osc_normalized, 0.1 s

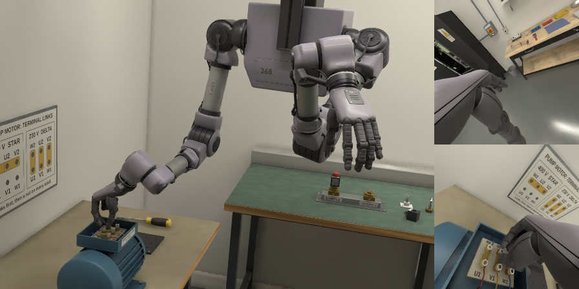R 386 -422 225, -1 0 -100, -3 -100 0, 12, tips 15 34 124, 22 59 125, 5 62 125, -12 41 61, -27 38 56. L 564 263 599, 0 0 -100, -80 -61 0, 96, tips 15 12 123, 26 -105 124, 5 -106 125, -16 -106 122, -40 -102 103. Base. Camera 1638 436 883, -89 -37 -26, -40 91 7

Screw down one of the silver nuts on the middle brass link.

[-0.003, -0.003, 0.006, -0.013, 0.003, 0.287, 0.73, 0.000, 0.000, 0.000, 0.000, 0.000, 0.000, 0.000, 0.000, 0.000, 0.000, 0.000, 0.000, -0.004, 0.002, 0.007, 0.000, 0.000, 0.000, 0.000, 0.000, 0.000, -1.00, 0.000, 0.000, 0.000, 0.000, 0.000, 0.000, 0.000, 0.000, 0.000, 0.000, 0.000, 0.000, 0.000, 0.000, 0.000, 0.000, 0.000, 0.000]
